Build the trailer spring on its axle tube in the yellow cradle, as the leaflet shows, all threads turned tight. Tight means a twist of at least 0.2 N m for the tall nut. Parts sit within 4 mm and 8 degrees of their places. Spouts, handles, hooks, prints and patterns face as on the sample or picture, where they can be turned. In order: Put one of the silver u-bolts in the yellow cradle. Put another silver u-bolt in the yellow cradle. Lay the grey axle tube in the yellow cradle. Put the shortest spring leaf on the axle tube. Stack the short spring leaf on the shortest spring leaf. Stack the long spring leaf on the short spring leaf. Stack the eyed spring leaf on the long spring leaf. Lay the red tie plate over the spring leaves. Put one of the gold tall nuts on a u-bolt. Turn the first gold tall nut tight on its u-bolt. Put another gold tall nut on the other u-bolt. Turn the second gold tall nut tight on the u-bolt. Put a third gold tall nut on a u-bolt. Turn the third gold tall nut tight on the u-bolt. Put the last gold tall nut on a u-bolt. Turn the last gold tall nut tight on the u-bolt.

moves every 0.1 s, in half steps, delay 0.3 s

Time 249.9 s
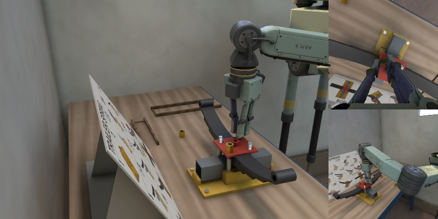C523 R547597439500600501562501422017e636553442

R499500502499532502500
R500500500500522500500
hold
R500500500
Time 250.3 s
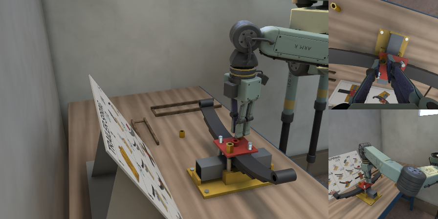C523 R547597439500600501547501412017e636554441

hold
R500500500498500499510
hold
hold
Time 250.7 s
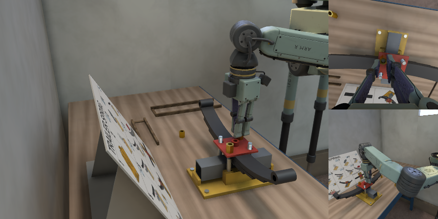C523 R547597439500600501539501408017e636555441

hold
R500500500500494500500
R501500498500458500500
R503500497502420501500
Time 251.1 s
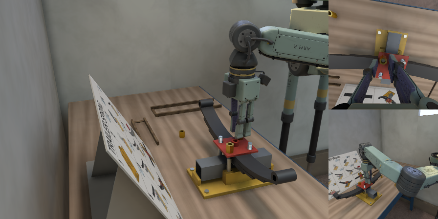C523 R547597439500600500539500408027e636554441

R504500495502400501500
R503500497500398500500e508468509
R504500498500396500500
R506500499500398500500
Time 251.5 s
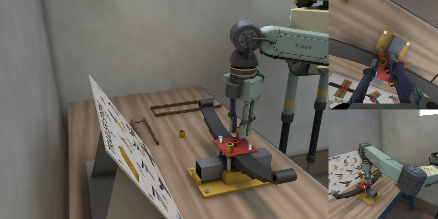C523 R547597438500600501571500430027e636553442

R507500498500396500500
R506500499502396501500
R506500502502398501500e506488505
R505500504500402500500e504500501
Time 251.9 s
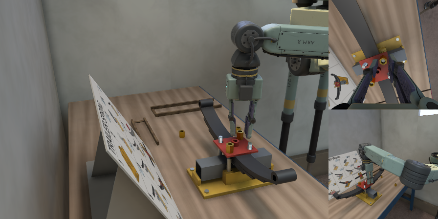C523 R548597438500600500600500500027e638546444

R503500503500418500500
R502500501500436500500
R502498501500464500500
hold
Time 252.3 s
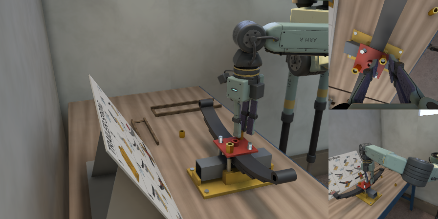C523 R549597438500600500574500567027e639543445

hold
hold
R497500500
R497500500500500500500
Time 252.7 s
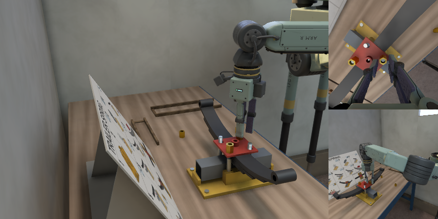C523 R550597439500600500557500582027e640541446

R499502502500498500500
hold
R500500500
R500498500500500500482
hold
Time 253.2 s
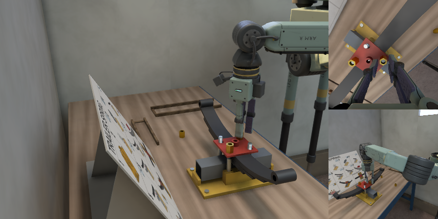C523 R549597439500600500556500583027e639541446

R500500500
hold
hold
hold
hold
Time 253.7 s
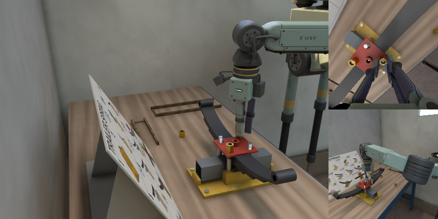C523 R549597439500600500556500583017e639541446

hold
hold
hold
R500500500500512500500
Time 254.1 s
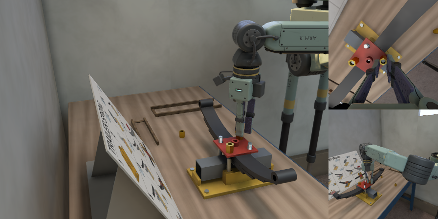C523 R549597439500600500556500583017e639541446

R498500499500524500500
R498500499500532500500
R498500499500532500500
R498502499500526500500
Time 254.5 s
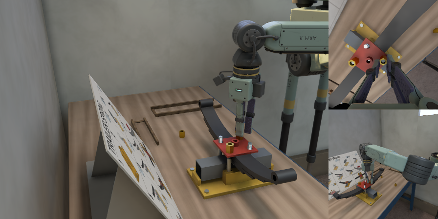C523 R549597439500600500558500581016e639542446

R498502499500518500500
R498502499500514500500
R500502500500512500500
R500502500500512500500
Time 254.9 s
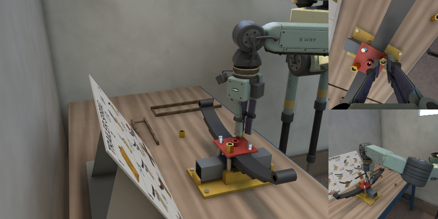C523 R549597439500600500574500568016e639544445

R498502499500512500500
R498502499500512500500
R498502499500514500500
R498502499500514500500
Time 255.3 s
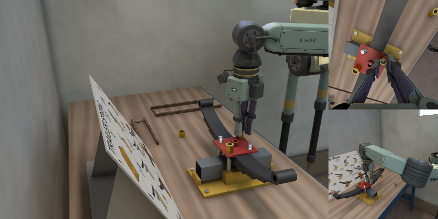C523 R549597438500600501579500561016e639544445

R498502499500512500500
R498502499500512500500
R498502499500512500500
R498502499500514500500
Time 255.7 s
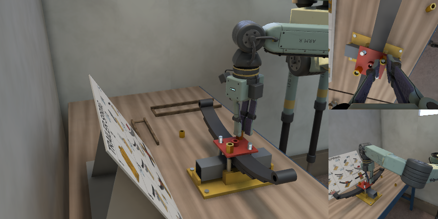C523 R549597438500600501584500555016e639545444

R498502499500514500500
R498502499500512500500
R498502499500512500500
R498502499500514500500
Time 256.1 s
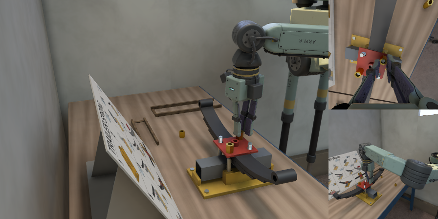C523 R549597438500600501588500548016e639546444

R497502500499514502500
R497502500499522502500
R497502500500530500500
R497502500500534500500
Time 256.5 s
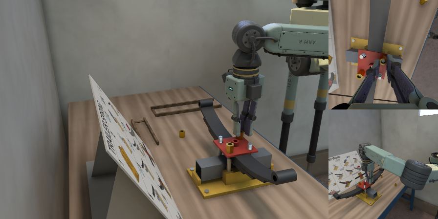C523 R549597438500600501591500541016e639547444

R500500500500490500500
hold
hold
hold
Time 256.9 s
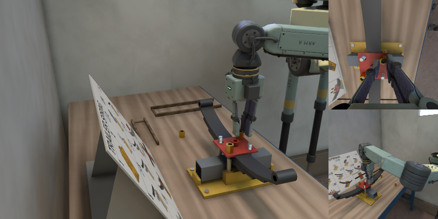C523 R549597438500600501597500525017e638548443

hold
R499500502500506500500
R499500502500514500500
R499500502500516500500
R499500502500514500500
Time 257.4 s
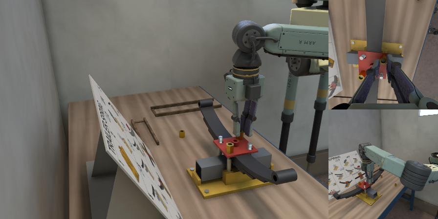C523 R549597438500600500594500534017e639547444

hold
hold
R499500502500506500513
hold
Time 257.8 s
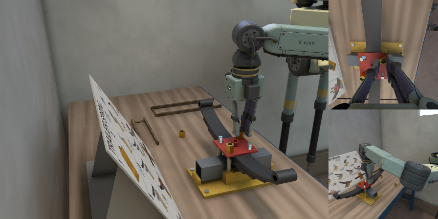C523 R549597438500600500596500528017e638548443

hold
hold
hold
R501500498
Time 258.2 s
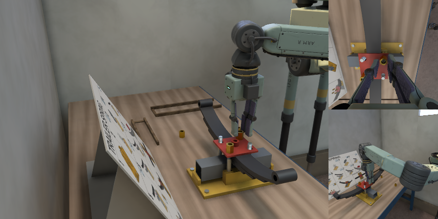C523 R548597438500600500596500526022e638548443

hold
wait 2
R500488500
R499474504500496500500
R497466523500482500500
